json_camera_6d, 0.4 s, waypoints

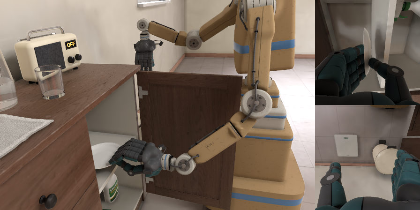R -61 -250 1629, 10 92 38, -27 40 -88, 156, tips 0 -96 181, 43 93 184, 14 93 184, -14 93 184, -43 93 184. L -150 214 997, -96 -1 28, 9 92 37, 2, tips 0 15 179, 43 -13 184, 14 -13 184, -14 -13 184, -43 -13 184. Camera 1080, -5 -92 -40
{"right": {"position": [-0.061, -0.250, 1.629], "rotation": [0.959, 0.013, -0.284, -0.266, 0.396, -0.879], "gripper": 0.156, "thumb": [0.000, -0.096, 0.181], "index": [0.043, 0.093, 0.184], "middle": [0.014, 0.093, 0.184], "ring": [-0.014, 0.093, 0.184], "little": [-0.043, 0.093, 0.184]}, "left": {"position": [-0.150, 0.214, 0.997], "rotation": [0.263, -0.383, 0.885, 0.095, 0.924, 0.371], "gripper": 0.002, "thumb": [0.000, 0.015, 0.179], "index": [0.043, -0.013, 0.184], "middle": [0.014, -0.013, 0.184], "ring": [-0.014, -0.013, 0.184], "little": [-0.043, -0.013, 0.184]}}

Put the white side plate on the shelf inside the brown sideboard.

{"right": {"position": [-0.061, -0.250, 1.629], "rotation": [0.959, 0.012, -0.284, -0.266, 0.396, -0.879], "gripper": 0.156, "thumb": [0.000, -0.096, 0.181], "index": [0.043, 0.093, 0.184], "middle": [0.014, 0.093, 0.184], "ring": [-0.014, 0.093, 0.184], "little": [-0.043, 0.093, 0.184]}, "left": {"position": [-0.153, 0.237, 1.007], "rotation": [0.258, -0.386, 0.886, 0.158, 0.921, 0.355], "gripper": 0.000, "thumb": [0.000, -0.006, 0.170], "index": [0.043, 0.001, 0.178], "middle": [0.014, 0.000, 0.178], "ring": [-0.014, 0.000, 0.178], "little": [-0.043, 0.001, 0.178]}}
